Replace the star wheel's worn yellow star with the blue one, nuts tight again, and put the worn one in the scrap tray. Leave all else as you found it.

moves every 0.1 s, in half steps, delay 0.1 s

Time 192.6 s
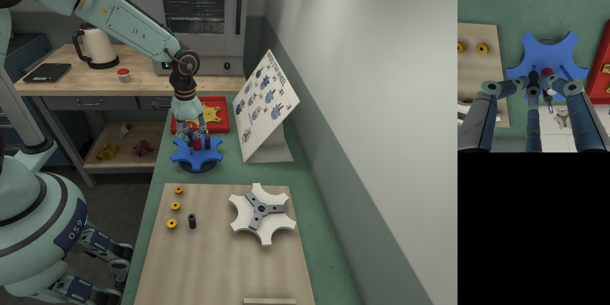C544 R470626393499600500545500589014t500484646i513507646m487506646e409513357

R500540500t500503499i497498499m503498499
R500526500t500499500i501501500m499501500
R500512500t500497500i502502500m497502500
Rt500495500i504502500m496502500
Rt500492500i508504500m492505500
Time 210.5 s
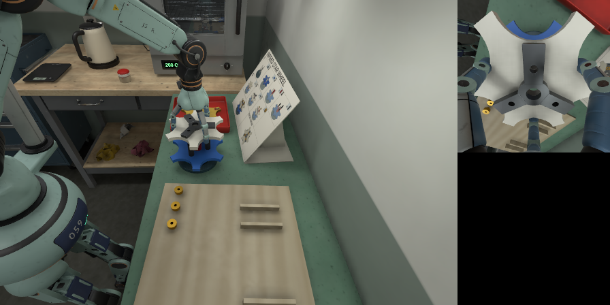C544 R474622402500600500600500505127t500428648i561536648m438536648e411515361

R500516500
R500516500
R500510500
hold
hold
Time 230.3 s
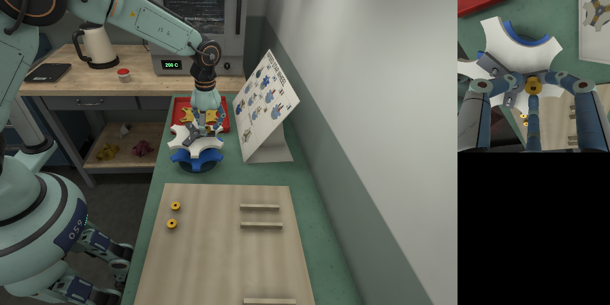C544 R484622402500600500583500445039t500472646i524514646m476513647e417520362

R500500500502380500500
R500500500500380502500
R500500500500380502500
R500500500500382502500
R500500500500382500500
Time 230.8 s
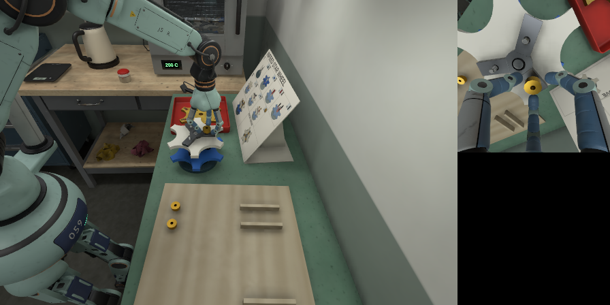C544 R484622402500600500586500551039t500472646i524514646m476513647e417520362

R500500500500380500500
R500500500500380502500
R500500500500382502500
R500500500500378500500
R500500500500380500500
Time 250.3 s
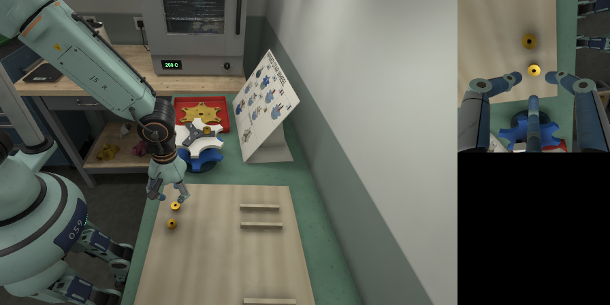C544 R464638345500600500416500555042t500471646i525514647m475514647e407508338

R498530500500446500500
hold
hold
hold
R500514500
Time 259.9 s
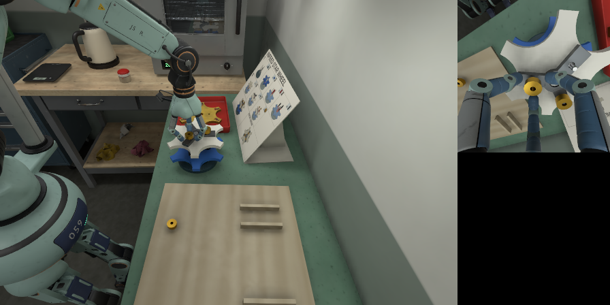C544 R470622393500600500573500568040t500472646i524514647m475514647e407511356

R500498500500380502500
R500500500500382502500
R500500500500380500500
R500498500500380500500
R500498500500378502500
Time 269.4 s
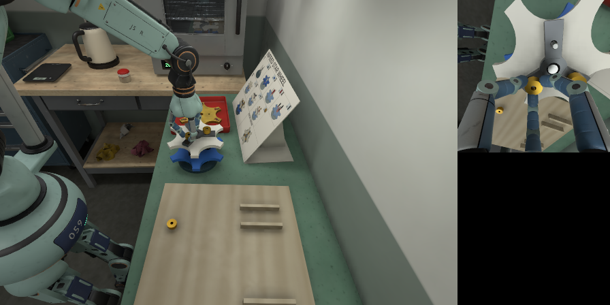C544 R470622393500600500599500484021t500481645i516509645m483508646e407511356

R500498500500612498500
R502498500500612498500
R502498502500610498500
R502498502500612500500
R502498500500614500500
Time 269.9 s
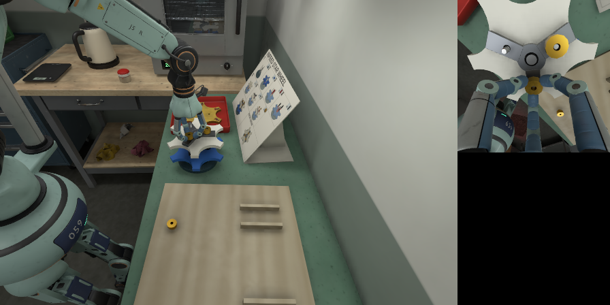C544 R470622393500600500537500407021t500482645i517509646m483509646e407511356

R500498500500612498500t500509496i488493494m513494493
R500498500500608498500t500503499i496498498m505498498
R500498500500596498500t500499500i501500500m499500500
R502498500500560500500t500497500i502502500m497501500
R500498500500522500500t500495500i503502500m495502500
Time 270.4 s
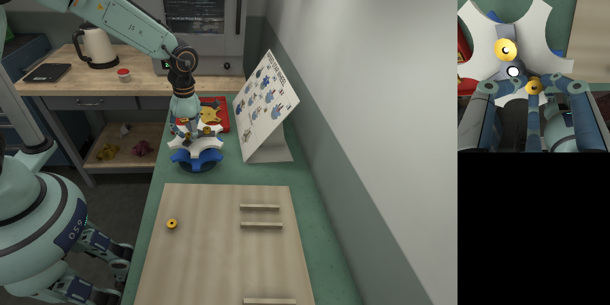C544 R470622393500600500446500416024t500480646i519510646m482510646e407511356

R500500500t500493501i505504500m494503500
Rm495503500
hold
R500500500500490500500t500498500
R500500500500450500500
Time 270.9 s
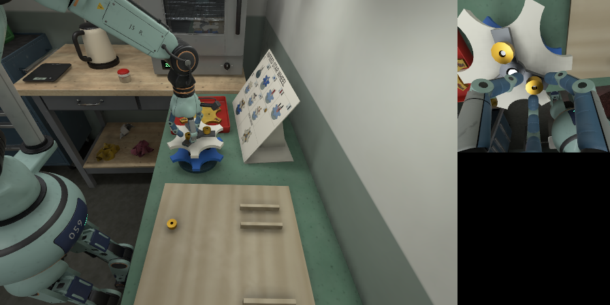C544 R470622393500600500443500418038t500473646i524514646m476513646e407511356

R500500500500406500500t500499500
R500500500500384502500
R500500500500380502500
R500500500500380500500
R500500500500382500500
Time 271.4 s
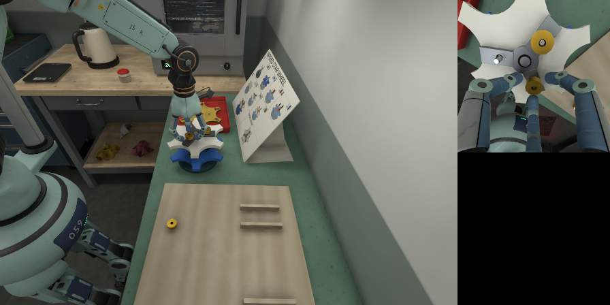C544 R470622393500600500530500405039t500472646i524514646m475513646e407511356

R500500500500380502500
R500500500500380502500
R500500500500382500500
R500500500500382500500
R500500500500378502500
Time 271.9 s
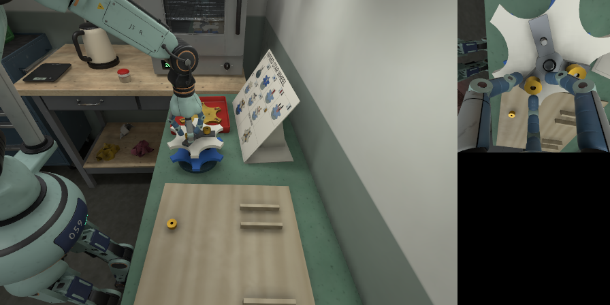C544 R470622393501600500599499485039t500472646i524514646m475513646e407511356

R500500500500382502500
R500500500500380502500
R500500500500380502500
R500502500500378500500
R500502500500382500500
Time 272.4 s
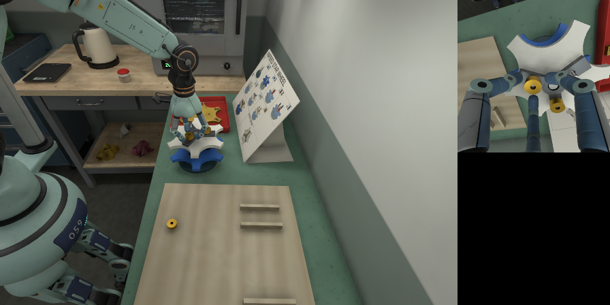C544 R470622393500600500556500583039t500472646i524514646m475513646e407511356

R500500500500382502500
R500498500500380502500
R500500500500380500500
R500500500500382500500
R500500500500380502500
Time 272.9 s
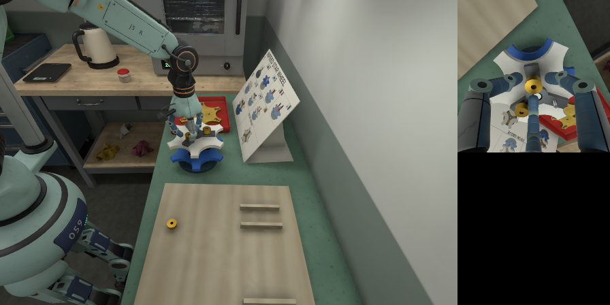C544 R470622393500600500451500587039t500472646i524514646m475513646e407511356

R500500500500378502500
R500500500500380500500
R500500500500388500500t500505500i495497500m504498500
R500500500500430500500t500511500i490494500m510495500
Rt500511500i490494500
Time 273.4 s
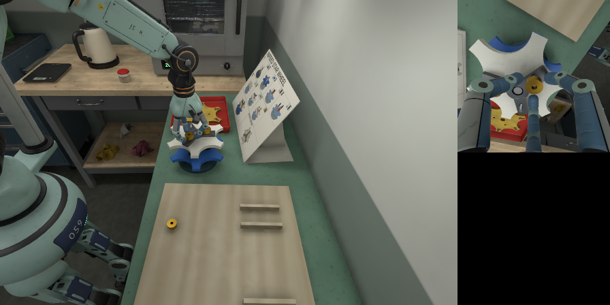C544 R470622393500600500400500500035t500475646i522513647m477513646e407511356

Rt500501500i499499500m502499500
Rt500503498i494496497m504498498
Rt500508495i488493493m510494494
R500500500500508500500t500507497i490494495m508495496
R500500500500546500500t500507497i489493494m509495495
R500498500500588500500t500508497i488493494m510494495
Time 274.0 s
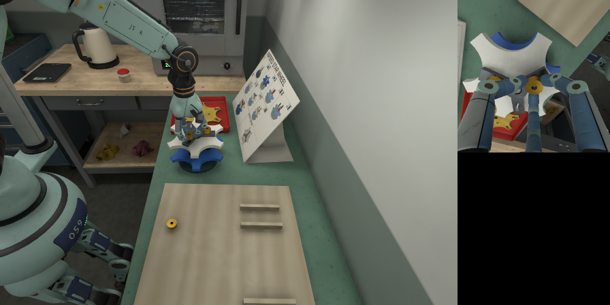C544 R470622393500600500400500498023t500481646i517510646m483510646e407511356

R500498500500608500500t500509496i487494493
R500498500500612498500t500510495i485493492m512492493
R500498500500610498500t500512494i483492490m513491492
R500498500500610500500i482492490m514491492
R500498500500612500500
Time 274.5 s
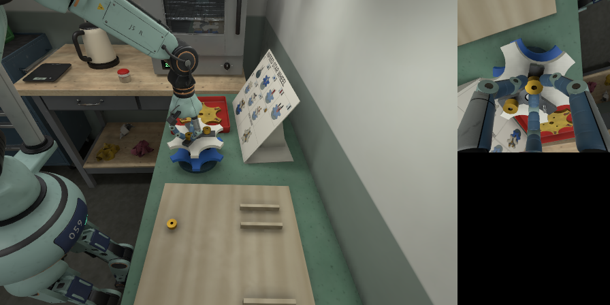C544 R470622393500600500439500579022t500481645i517509646m484509645e407511356

R500498502500612500500i483492491
R500498502500610498500
R500498502500610498500
R500498502500610500500
R500498500500612500500
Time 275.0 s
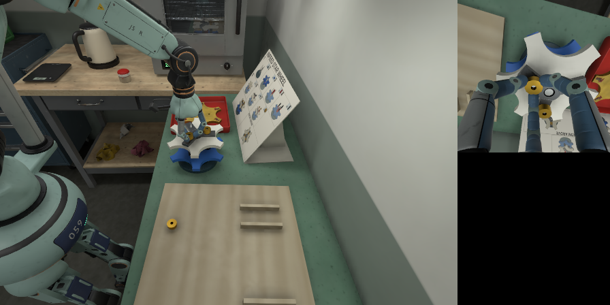C544 R470622393501600500537500593021t500481645i516509645m483509645e407511356

R500498500500612498500
R500498502500612498500
R500498502500612500500
R502498500500612500500
R500498500500612498500
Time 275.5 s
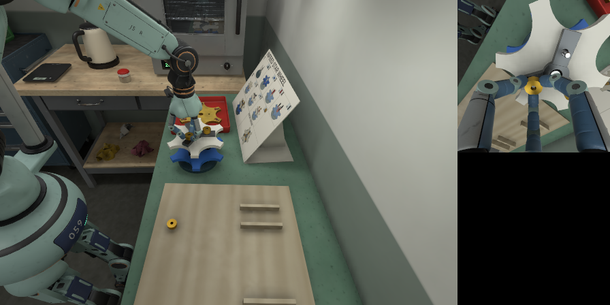C544 R470622393500600500599500515021t500481645i516509645m483509645e407511356

R500498502500612498500
R500498502500610498500
R502498500500612498500
R500498500500612498500
R500498500500612500500
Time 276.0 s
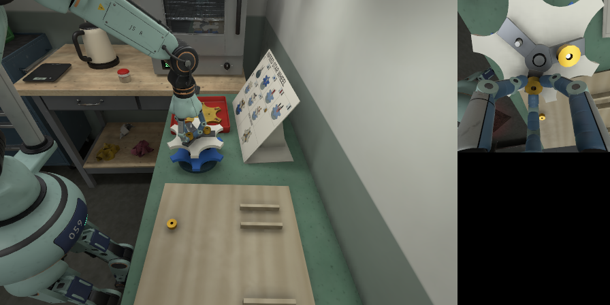C544 R470623393500600500563500423021t500481645i516509645m483509645e407511356

R500498500500612500500
R500498500500610498500t500509496i488493494m511493494
R500498502500608498500t500503499i496498498m504497498
R500498502500596500500t500499500i501501500m499501500
R502498500500560500500t500497500i502502500m497501500
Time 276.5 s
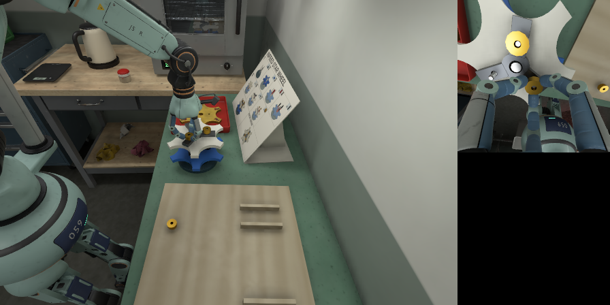C544 R470623393500600500475500403022t500481645i516509646m483509645e407511356

Rt500495500i503502500m496502500
Rt500494501i506504500m495503500
Rt500495501i505503500
R498500500500492500500t500496501m497502501
R498500500500450500500
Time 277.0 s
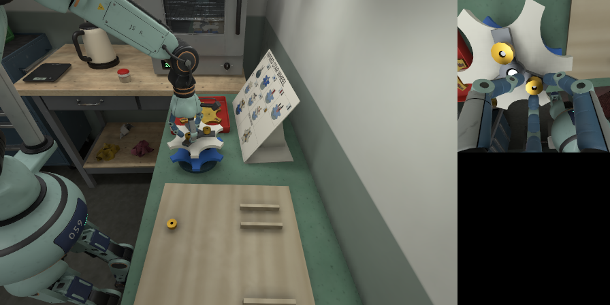C544 R470622393500600500442500418036t500475646i523513646m477513646e407511356

R500500500500406500500
R500500500500384502500
R500500500500382502500
R500500500500382500500
R500500500500382500500
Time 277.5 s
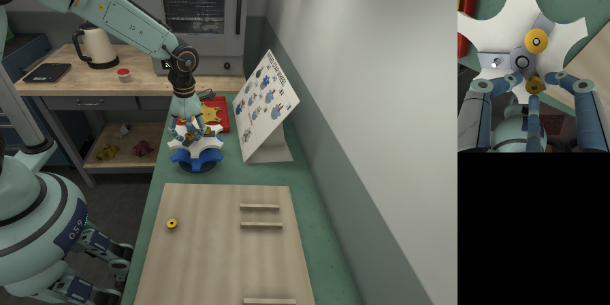C544 R470622393500600500519500402039t500472647i524514646m476514647e407511356

R500500500500378500500
R500500500500378502500
R500500500500380502500
R502502500500382502500
R500502500500382500500
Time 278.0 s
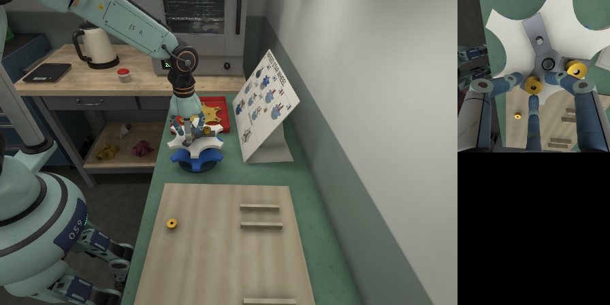C544 R470622393500600500597500475039t500472647i524514646m476514647e407511356

R500500500500380500500
R500498500500380502500
R500500500500378502500
R500500500500380502500
R500500500500382500500
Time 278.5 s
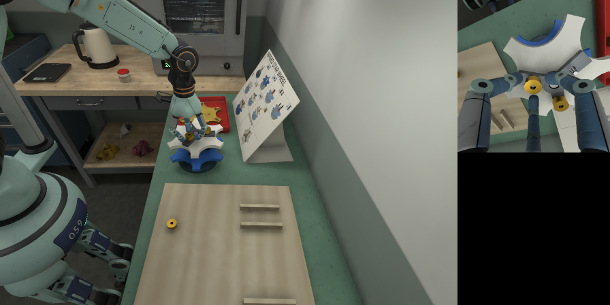C544 R470622393500600500565500576039t500472647i524514646m476514647e407511356

R500500500500380500500
R500500500500380502500
R500500500500382502500
R500500500500380500500
R500500500500380500500
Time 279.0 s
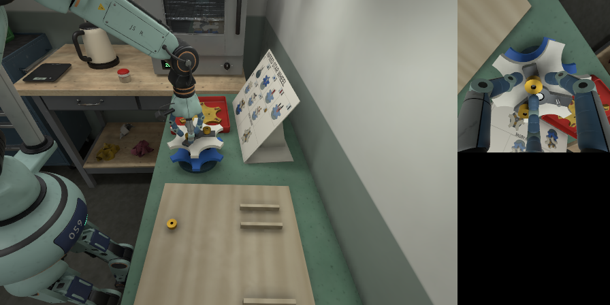C544 R470622393500600500461500592039t500472647i524514646m476514647e408511356

R500500500500380500500
R500500500500382500500
R500500500500388500500t500506500i496497500m505497500
R500500500500430502500t500512500i491494500m510494500
R500500500500476500500i491494501m510494500
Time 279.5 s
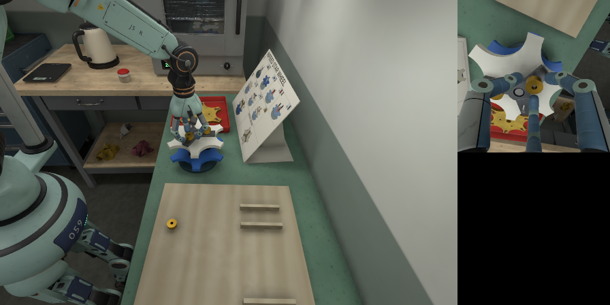C544 R470622393501600500400501506037t500474647i523514646m476514647e407511356

R500500500500496500500t500505500i496498500m505497500
hold
Rt500511495i488493493m512493493
Rt500519490i478487486m522488486
Rt500525486i471483480m529484480
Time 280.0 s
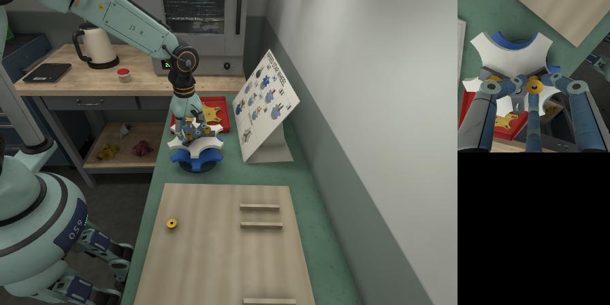C544 R470622393500600500400500495023t500481647i518511647m483509647e407511356

R500500500500508500500
R500500500500550500500t500523487m527484481
R500498498500594500500
R500498498500616498500i472482481
R498500500500622498500
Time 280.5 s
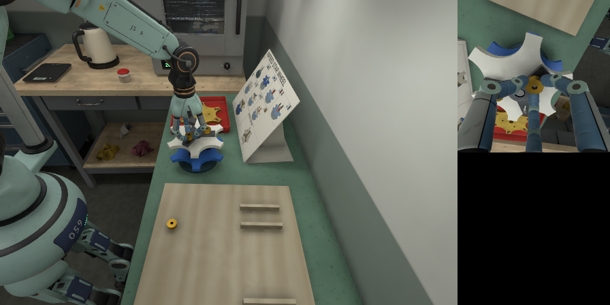C544 R470623393500600500405500530020t500483646i517510646m485509646e408511356

R498498500500620500500
R498498500500620500500
R498500502500620500500
R498500502500620500500
R500498502500620500500
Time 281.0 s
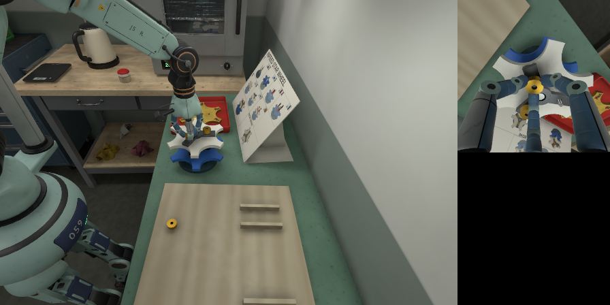C544 R470623393500600500486500599020t500482647i517510646m485508646e407511356

R500498502500618498500
R500500502500620498500
R500500502500620498500
R500498504500622500500
R500498504500622500500
